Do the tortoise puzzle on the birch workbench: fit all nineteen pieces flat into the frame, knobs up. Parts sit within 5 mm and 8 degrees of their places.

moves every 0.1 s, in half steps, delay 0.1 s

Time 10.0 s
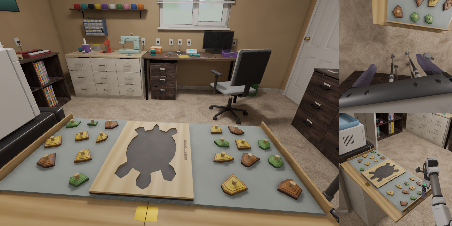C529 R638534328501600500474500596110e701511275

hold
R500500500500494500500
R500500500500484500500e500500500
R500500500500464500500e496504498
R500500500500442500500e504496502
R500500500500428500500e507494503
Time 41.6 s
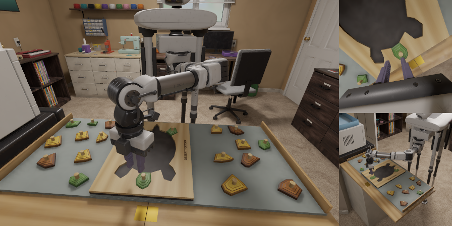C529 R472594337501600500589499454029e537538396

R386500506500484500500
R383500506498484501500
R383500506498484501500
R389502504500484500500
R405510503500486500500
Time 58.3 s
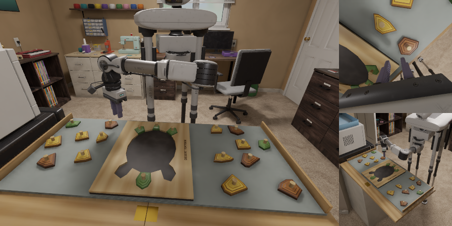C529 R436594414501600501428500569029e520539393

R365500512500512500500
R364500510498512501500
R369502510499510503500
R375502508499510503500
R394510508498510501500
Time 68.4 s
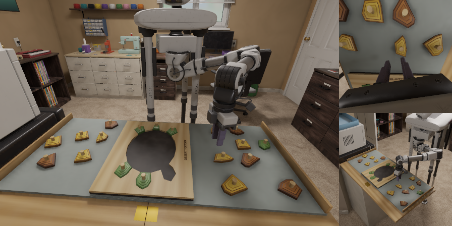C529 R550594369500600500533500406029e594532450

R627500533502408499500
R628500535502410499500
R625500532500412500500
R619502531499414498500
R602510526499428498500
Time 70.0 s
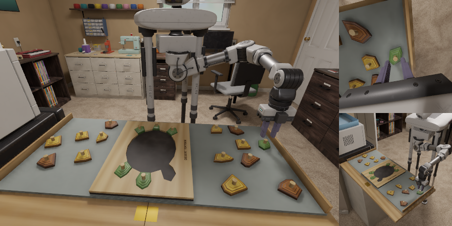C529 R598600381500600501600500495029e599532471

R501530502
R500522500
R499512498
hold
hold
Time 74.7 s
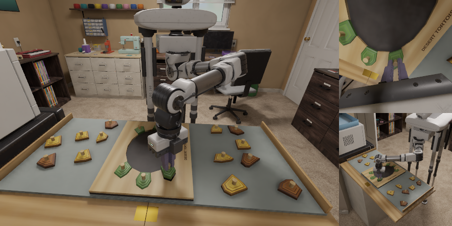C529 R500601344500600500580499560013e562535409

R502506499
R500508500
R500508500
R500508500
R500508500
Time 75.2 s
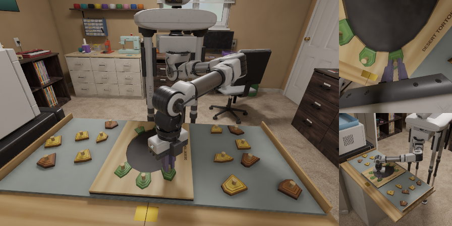C529 R500603344501600501580499560013e562536408

R500506500
R500506500
R500504500500500500516
hold
hold
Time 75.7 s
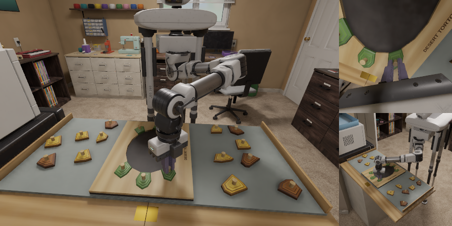C529 R500604344501600501580499560013e562537408

hold
hold
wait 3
R500490500
R500478500
R506460498
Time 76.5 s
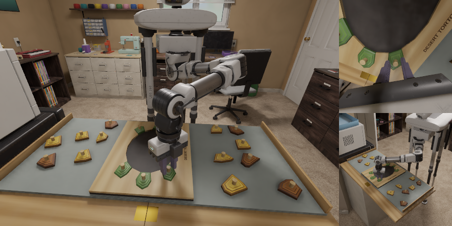C529 R500603344501600501580499560029e562536408

R515452498
R537462495
R560478493
R587492488
R605498483
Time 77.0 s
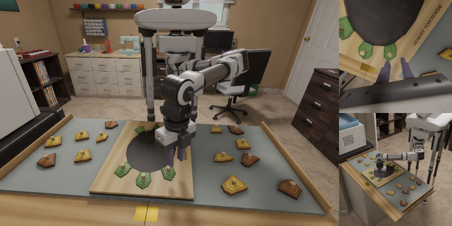C529 R509594342501600501580499560029e566532413

R617500483
R621500482
R622500484
R624502483
R623502481
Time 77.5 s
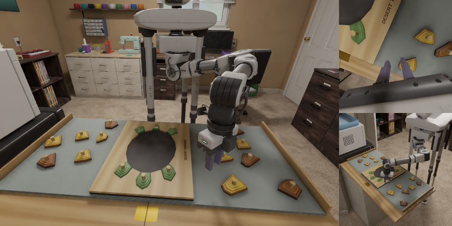C529 R539594338501600501580499560029e576535420

R623500481500498500500
R621500482
R622500484
R618502484
R614504485
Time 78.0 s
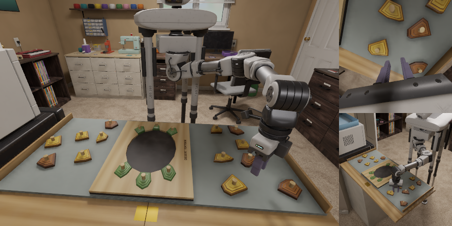C529 R570594333500600501580499560029e579538422

R596510487
R575516488
R547516492
R526512496
R511506498
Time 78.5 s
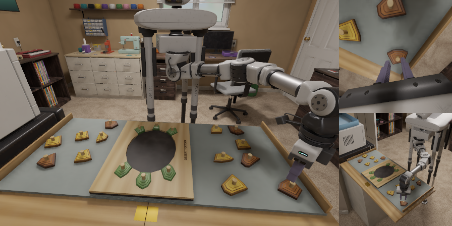C529 R590597330500600502580499560029e577543419

hold
hold
hold
R500510500
R500520500
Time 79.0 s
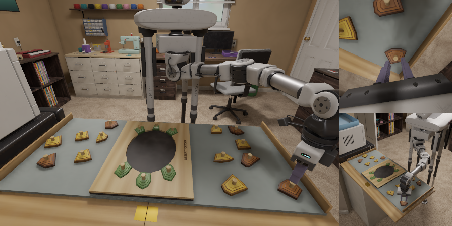C529 R591598330500600501580499560029e577543419

R500530500
R502532499
R502528499
R500522500
hold
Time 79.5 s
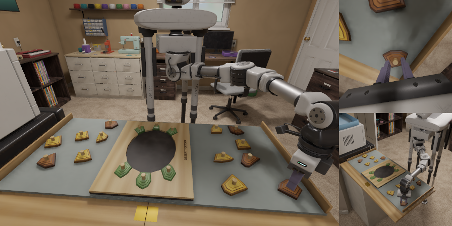C529 R591605330500600501580499560029e578546419

hold
hold
R500500500500500500471
hold
hold
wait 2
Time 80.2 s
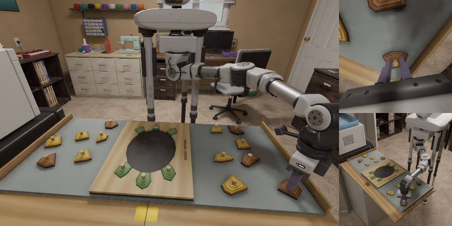C529 R591606330500600501580499560014e578546419

hold
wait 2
R500490500
R498476501
R495454503
R486440509500502500500
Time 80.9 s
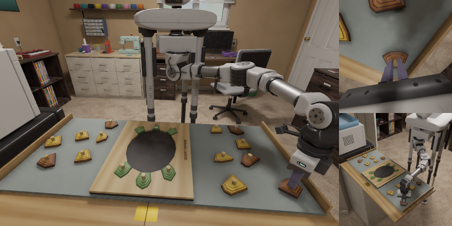C529 R591603330500600501580499560013e578544419

R468442520500504500500
R448458533500508500500
R426478547500512500500
R407492559501514502500
R395500566501514502500
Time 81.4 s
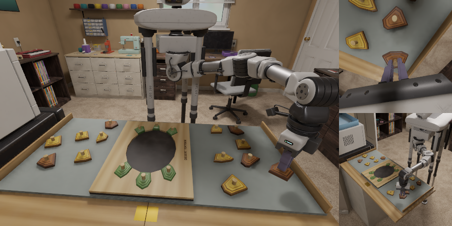C529 R578592338501600501584499555013e584536429

R392500569501514502500
R390500570501516502500
R389500571501516502500
R390500570500516500500
R390500570500516500500
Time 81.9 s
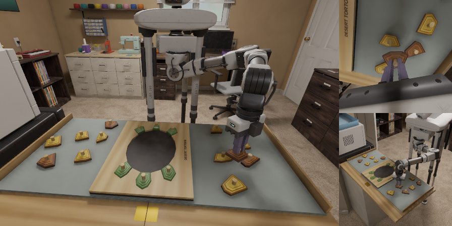C529 R551592356501600501590499543013e588530439

R390502570501516502500e499492503
R389500571501516502500
R389502571503516501500e492502484
R389500568503516501500e491520470
R389502568501516502500e484520463
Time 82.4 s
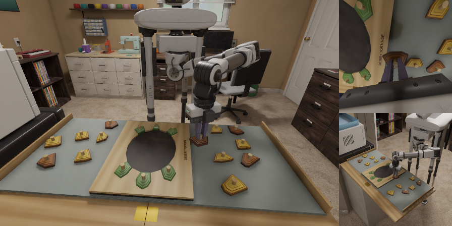C529 R523592374501600501595498530013e586530436

R389500568501514502500e474502459
R390500570500514500500
R394500568501516502500
R405502560501514502500
R422500549501510502500e463508453
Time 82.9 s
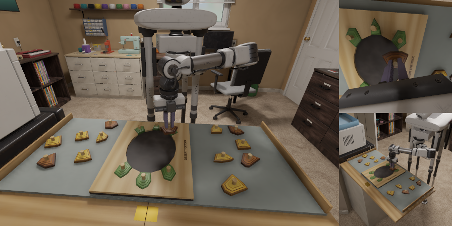C529 R496592392501600501599499517013e577528425

R444504535501508502500e475530457
R466512521e484534467
R485526510500502500500
R495534503
R499532498
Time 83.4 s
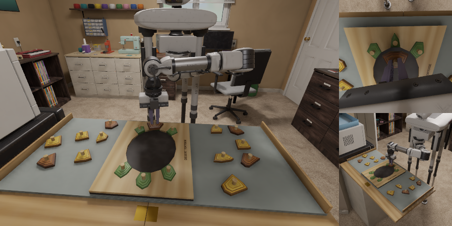C529 R485596399501600501599499512013e573533418

R502522499
R500512500
R500504500
hold
hold
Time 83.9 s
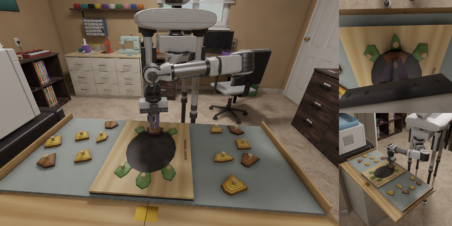C529 R485600398501600501599499512013e573535417

R500502500
R500506500
R500510500
R500512500
R500512500
R501510502
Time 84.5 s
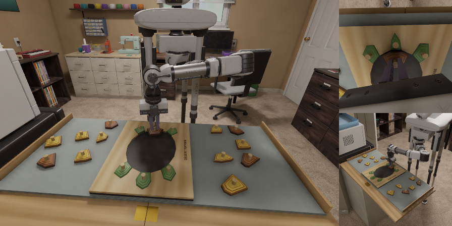C529 R485602399501600501599499512013e573536417

R501508502
R501506502
R501504502500500500516
hold
hold
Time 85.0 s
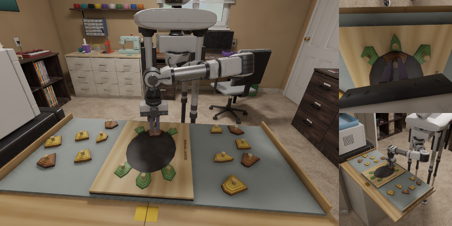C529 R486604399501600501599499512013e573536417

hold
hold
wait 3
R500490500
R500478500
R506462501
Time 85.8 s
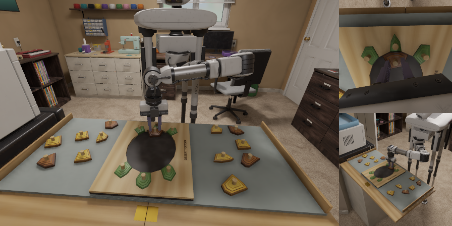C529 R486602399501600501599499512029e573535417

R515452502500498500500
R538460504500496500500
R564478507502494499500
R593492512502492499500e569516579
R611498515500490500500
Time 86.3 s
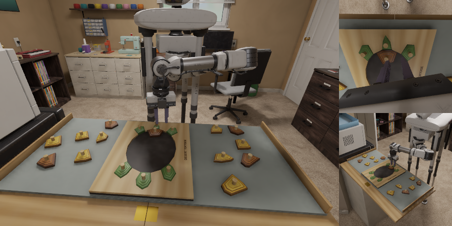C529 R498594400501600501599499516029e583533429

R625500518500488500500
R629500517500488500500
R631502516500488500500
R629502517502488499500
R627502517502488499500
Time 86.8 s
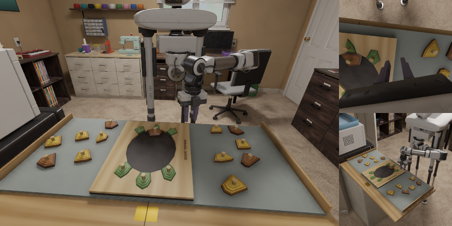C529 R530594405500600501596500526029e599540462

R621502516499488498500
R603508513499490498500e512528587
R580516511502492499500
R551518506
R528514503
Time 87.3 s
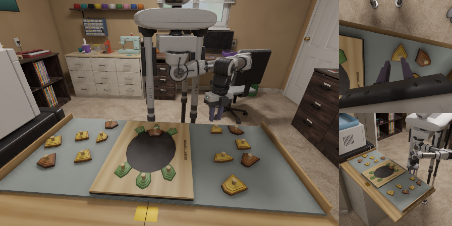C529 R554597407499600502594500534029e603547482

R511506502499500498500
R503502501
hold
hold
R499510498
R499520498
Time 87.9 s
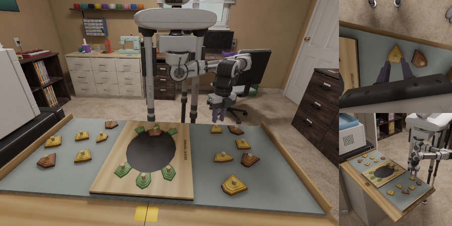C529 R555597408500600501594500534029e603547483

R499530498
R500532500
R500528500
R500520500
R500512500
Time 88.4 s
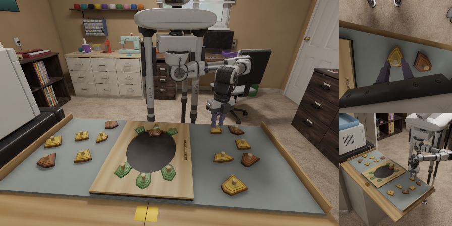C529 R555604408500600501594500534029e603550483

hold
hold
R500500500500500500471
hold
hold
hold
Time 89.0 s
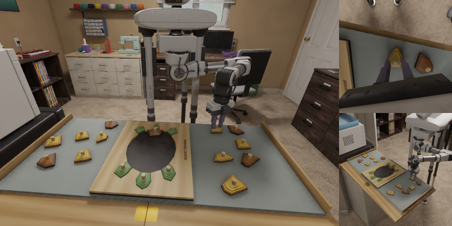C529 R555606408500600501594500534019e603551483

hold
hold
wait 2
R500488500
R497474499
R494456499
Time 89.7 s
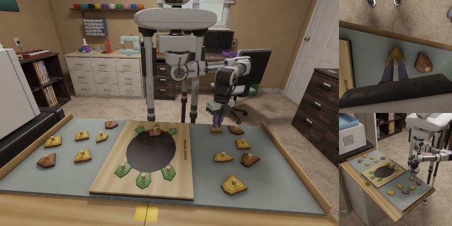C529 R555603408500600501594500534013e603549483

R485444498500502500500
R463448495500504500500
R440462488500506500500
R414480484500508500500
R394492479500512500500e486484400
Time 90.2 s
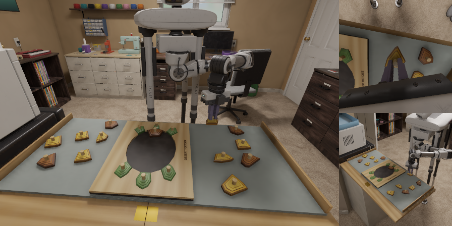C529 R543592405501600501595499530013e601542473

R382500478500512500500e477482385
R376502477501512502500
R376500477501512502500
R376498477499514503500
R376500477498514501500
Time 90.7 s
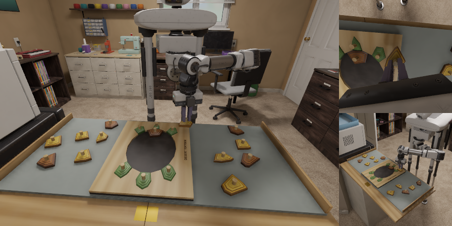C529 R513592400501600502598499519013e591535442

R376500477498512501500
R377500478500512500500e412488388
R382498478500512500500
R394500479501512502500
R412500485499510503500
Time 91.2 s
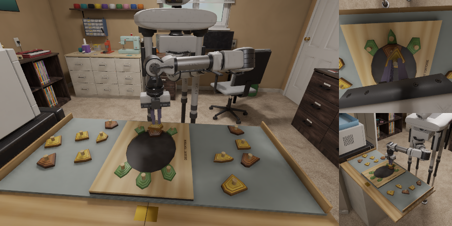C529 R482592394502600502600498508013e569531415

R439504489498506501500
R462512493
R483526496500502500500
R494534499
R500532500
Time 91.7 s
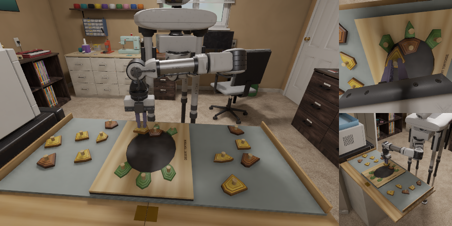C529 R473597393501600501600499505013e561533409

R500522500
hold
R500504500
hold
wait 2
R500504500
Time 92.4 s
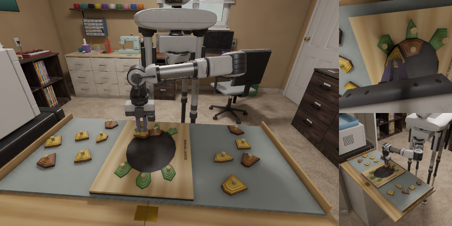C529 R473600393501600501600499505013e561534408

R500508500
R500512500
R500512500
R501510502
R500508504
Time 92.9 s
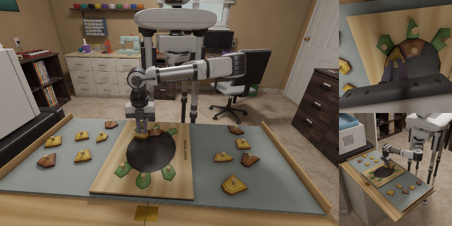C529 R473603393501600501600499505013e561535408

R500508504
R499506503500500500516
hold
hold
hold
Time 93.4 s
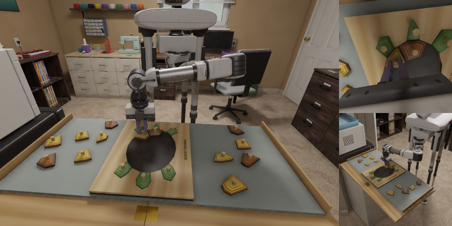C529 R473604393501600501600499505029e561535408

hold
hold
R500490500
R500478500
R496462500500498500500
R486454500500496500500
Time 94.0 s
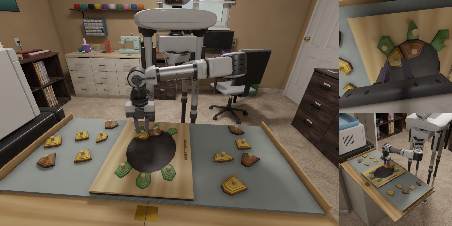C529 R473600393501600501600499505029e561533408

R463460502500492500500
R440478503500488500500e447488472
R413490501500484500500e420492460
R394498501500480500500e399492457
R382500504500478500500e387490460
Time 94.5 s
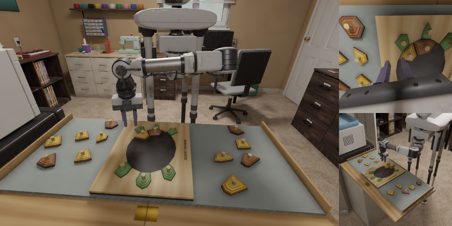C529 R456594394501600501599498517029e545529401

R379500503498476501500e384494467
R376500503498476501500
R378500502498476501500
R381500502500478500500
R386502504499478503500
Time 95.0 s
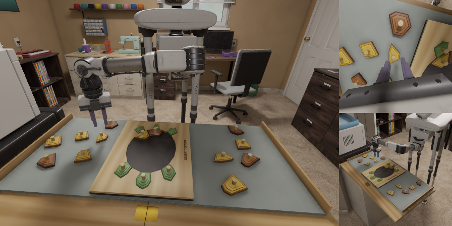C529 R425594394502600501593498537029e514529395

R402510503499482503500
R425516501498486501500
R452516499500490500500
R474512500
R490508499
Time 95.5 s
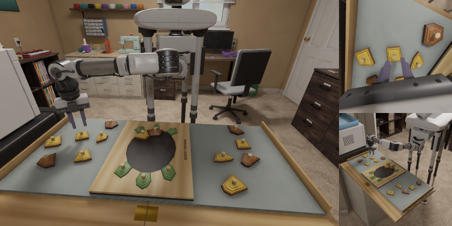C529 R408597395502600501588498548029e497531396

hold
hold
hold
R502508499
R503520501
R503530501
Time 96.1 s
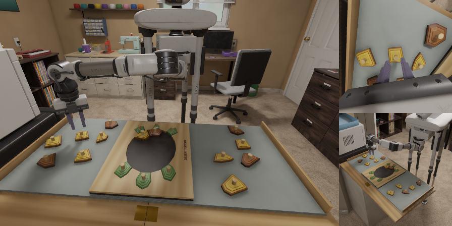C529 R407599395501600501588498547029e497532396

R500534500
R500530500498500501500
R500522500
R500512500
hold
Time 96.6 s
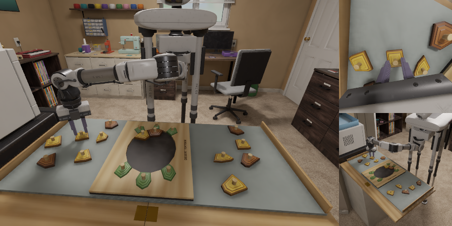C529 R408606395501600500588499547029e497535395

hold
R500500500500500500471
hold
hold
hold
hold
